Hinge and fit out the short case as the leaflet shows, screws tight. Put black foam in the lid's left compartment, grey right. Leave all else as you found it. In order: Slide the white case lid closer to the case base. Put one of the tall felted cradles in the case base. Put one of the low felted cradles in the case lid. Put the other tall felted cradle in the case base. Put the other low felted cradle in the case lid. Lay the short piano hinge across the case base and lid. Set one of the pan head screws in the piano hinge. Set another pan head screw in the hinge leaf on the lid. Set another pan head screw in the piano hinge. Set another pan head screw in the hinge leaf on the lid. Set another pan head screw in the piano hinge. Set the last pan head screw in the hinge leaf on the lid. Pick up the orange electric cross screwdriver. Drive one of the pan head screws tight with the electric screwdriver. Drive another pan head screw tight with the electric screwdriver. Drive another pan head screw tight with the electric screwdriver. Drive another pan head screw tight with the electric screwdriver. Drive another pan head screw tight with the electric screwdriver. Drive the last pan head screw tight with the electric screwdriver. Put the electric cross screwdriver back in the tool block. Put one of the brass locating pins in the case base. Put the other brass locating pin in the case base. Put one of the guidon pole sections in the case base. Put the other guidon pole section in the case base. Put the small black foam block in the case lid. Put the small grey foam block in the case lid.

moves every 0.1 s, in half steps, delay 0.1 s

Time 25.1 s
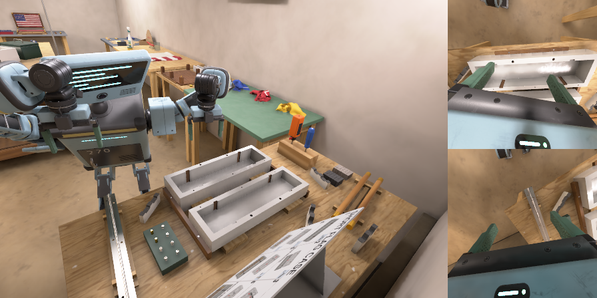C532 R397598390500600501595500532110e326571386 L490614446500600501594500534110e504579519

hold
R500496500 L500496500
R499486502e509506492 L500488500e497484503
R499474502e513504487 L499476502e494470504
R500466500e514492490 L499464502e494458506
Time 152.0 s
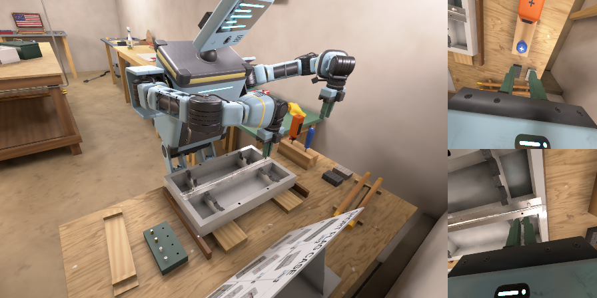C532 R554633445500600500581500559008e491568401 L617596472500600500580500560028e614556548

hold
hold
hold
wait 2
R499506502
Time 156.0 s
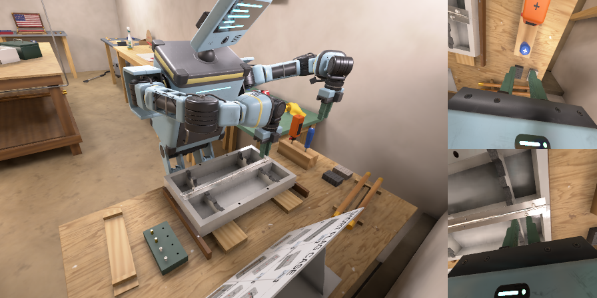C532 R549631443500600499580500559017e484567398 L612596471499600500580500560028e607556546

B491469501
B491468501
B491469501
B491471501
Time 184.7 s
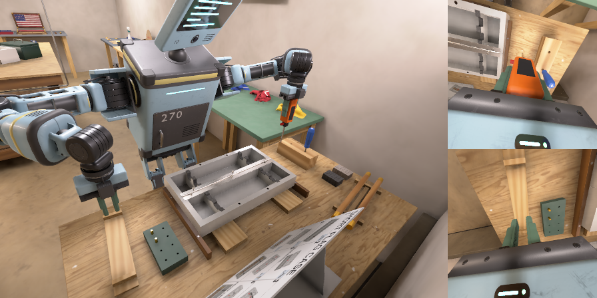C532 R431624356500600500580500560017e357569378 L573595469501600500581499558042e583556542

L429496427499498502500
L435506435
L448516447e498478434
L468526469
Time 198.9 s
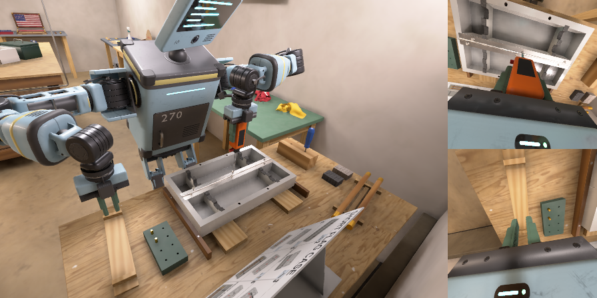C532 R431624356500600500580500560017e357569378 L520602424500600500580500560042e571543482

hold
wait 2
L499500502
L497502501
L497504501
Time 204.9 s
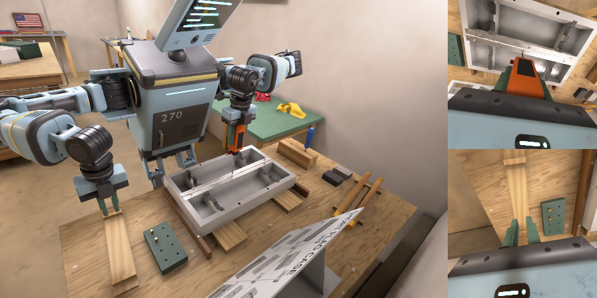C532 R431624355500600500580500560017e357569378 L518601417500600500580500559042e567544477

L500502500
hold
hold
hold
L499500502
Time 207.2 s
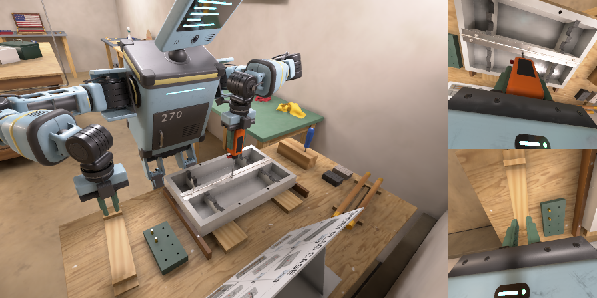C532 R431624356500600500580500560017e357569378 L518605417501600500580499560042e568546476

hold
hold
hold
hold
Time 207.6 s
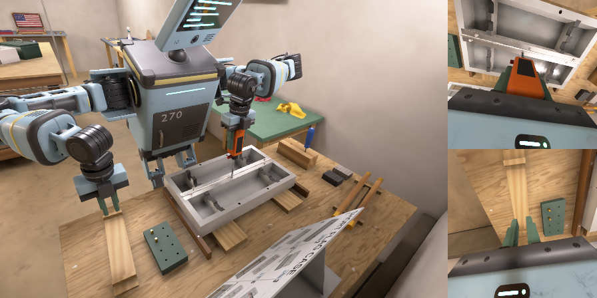C532 R431624356500600500580500560017e357569378 L518605417501600500580499560042e568546476

L500514500
L500516500
L500516500
L500518500
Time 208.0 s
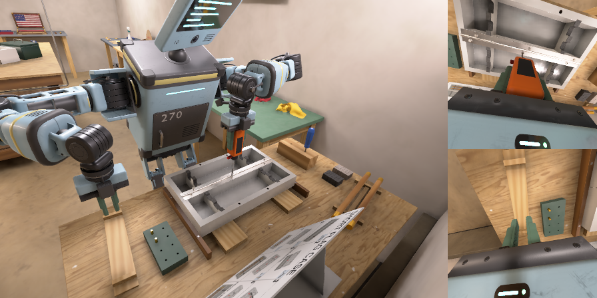C532 R431624356500600500580500560017e357569378 L518606417501600500580499560042e568547476

hold
L503518499
hold
L500518500
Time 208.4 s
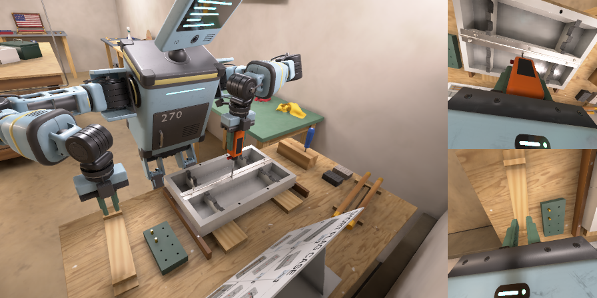C532 R431624356500600500580500560017e357569378 L518606417501600500580500559042e568547476

L500518500
hold
L500520500
L500518500
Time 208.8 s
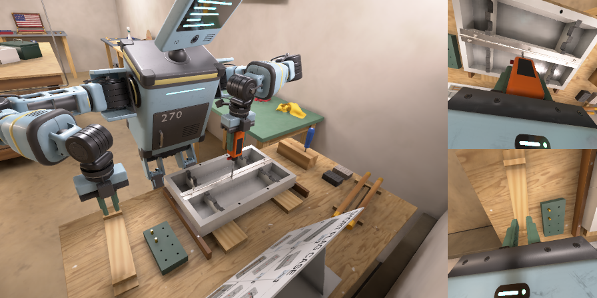C532 R431624356500600500580500560017e357569378 L518607417501600500580499560042e568547476

hold
hold
L503520499
hold
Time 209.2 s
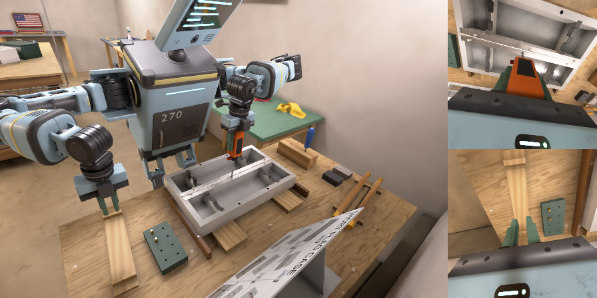C532 R431624356500600500580500560017e357569378 L518607417501600500579499561042e568547476

hold
hold
hold
L500520500
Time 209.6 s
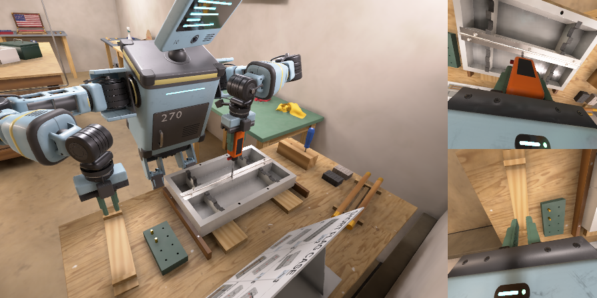C532 R431624356500600500580500560017e357569378 L518607417501600500579499561042e568547476

hold
hold
L500516500500504500500
L500506500500496500500
L500494500499490502500
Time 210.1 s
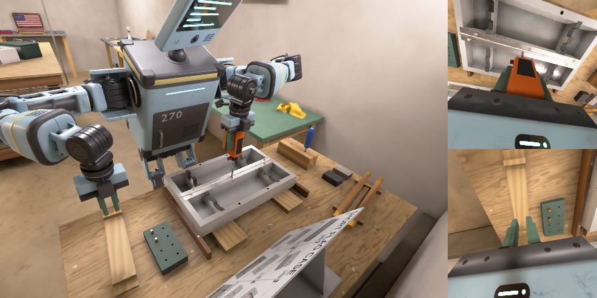C532 R431624356500600500580500560017e357569378 L518607417501600500579499562042e568547476

L500492500
hold
hold
L500498500
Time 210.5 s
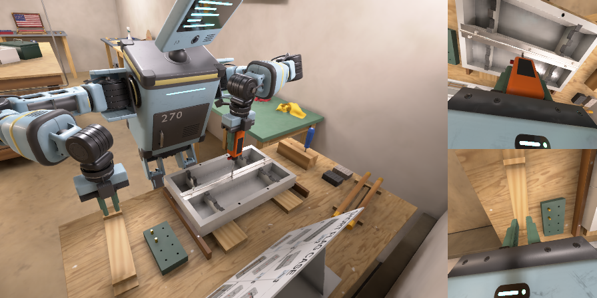C532 R431624356500600500580500560017e357569378 L518606417500600500576500565042e568547476

L500494500
L498476499
L491456495
L470456482500502500500
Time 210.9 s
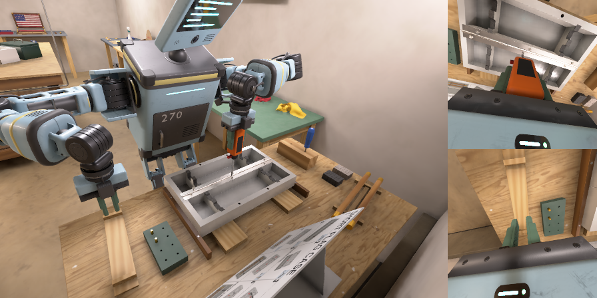C532 R431624355500600500580500560017e357569378 L518602417500600500576500565042e567545476

L447466470501504498500
L425478457501504498500e439480443
L415488450500504500500e430486438
L411494449500504500500e425494438
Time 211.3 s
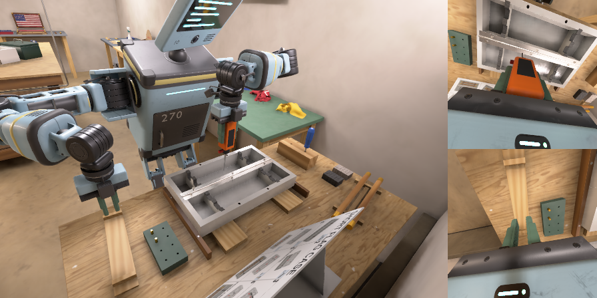C532 R431624355500600500580500560017e357568378 L505596410501600500578499563042e555541465

L415498450500504500500e426502443
L424504455499504502500e432506451
L436516463499504502500e443512461
L463530478e466516474
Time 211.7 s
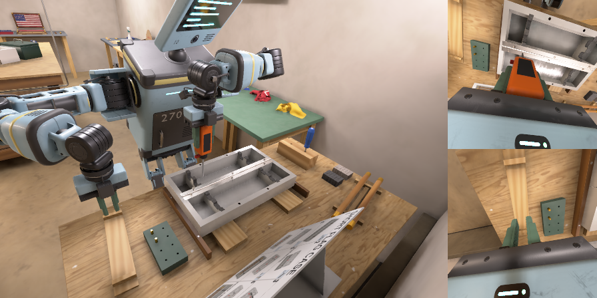C532 R431624355500600500580500560017e357568378 L487596399500600501580499560042e539542454

L486530491498502499500
L499520497
L502508501
hold
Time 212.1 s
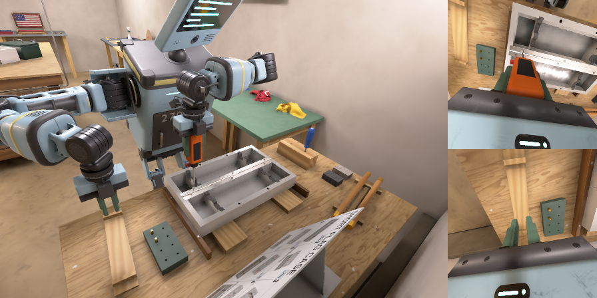C532 R431624356500600500580500560017e357569378 L484602397501600500580500559042e538544452

L500500500
hold
hold
hold
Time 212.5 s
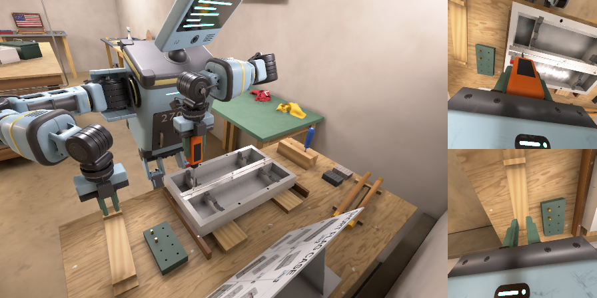C532 R431624356500600500580500560017e357569378 L484602397501600500580500559042e538544452

L497500503
L495502503
L495506503
L497506501
L500504500
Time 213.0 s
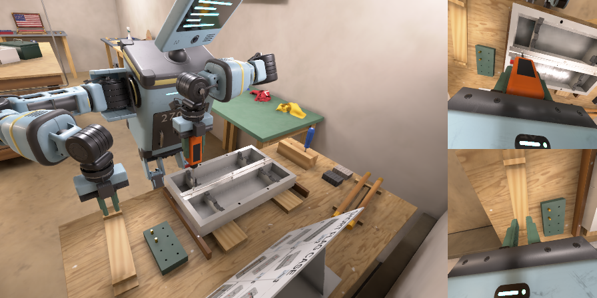C532 R431624356500600500580500560017e357569378 L483603398501600500580500559042e538545452

hold
hold
hold
L500500500
L500506500
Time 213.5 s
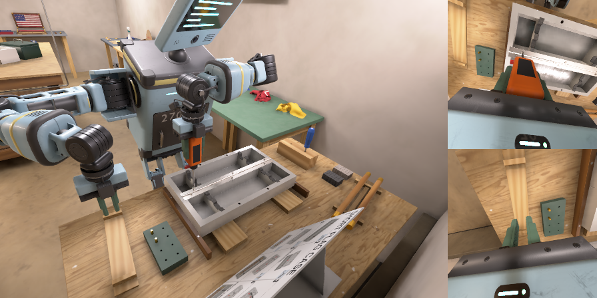C532 R431624356500600500580500560017e357569378 L483604398501600500580500559042e538545452

L500512500
L500512500
L500516500
L500518500
